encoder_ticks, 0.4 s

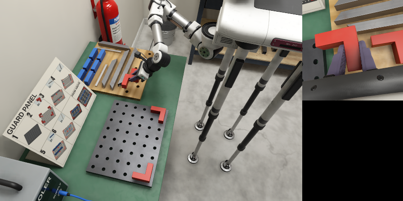R joints 26 108 -85 141 -114 95 111, 598 231 111, 67 5 -74, 8 -100 0, 25. Torso joints 618. Base. Camera 280 952 999, 16 -55 -82, -96 -29 0
2346,3276,1084,3652,749,3129,3315,25,618,0,0,2048

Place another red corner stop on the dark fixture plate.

2253,3272,1085,3560,724,3049,3187,0,619,0,0,2048
